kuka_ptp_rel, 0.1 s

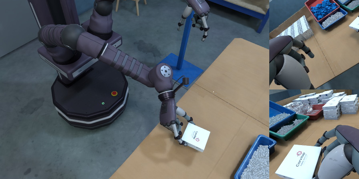R joints -2 55 11 73 -109 54 166, 902 -183 65, 75 11 -65, 22 -97 9, 53, tips 16 -5 140, 15 90 140, 7 37 66, -9 35 58, -23 35 52. L joints -22 23 3 77 -34 51 31, 693 110 258, 5 -9 -99, -100 4 -6, 66, tips 15 14 140, 15 -99 141, 7 -35 80, -9 -32 70, -22 -32 63. Torso joints 290. Camera 996 -602 795, -41 48 -78, 76 65 -1

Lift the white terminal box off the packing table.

R: PTP_REL {A1 0.87, A2 -1.46, A3 -0.19, A4 1.82, A5 -3.37, A6 -3.00, A7 0.50}
R: GRIP(37.6)
L: PTP_REL {A1 0.96, A2 1.54, A3 0.84, A4 -1.43, A5 1.31, A6 -1.80, A7 -1.01}
L: GRIP(64.5)
L: SET_thumb({thumb_x 0.1, thumb_y 3.9, thumb_z -1.4})
L: SET_index({index_x 0.0, index_y -4.7, index_z -0.7})
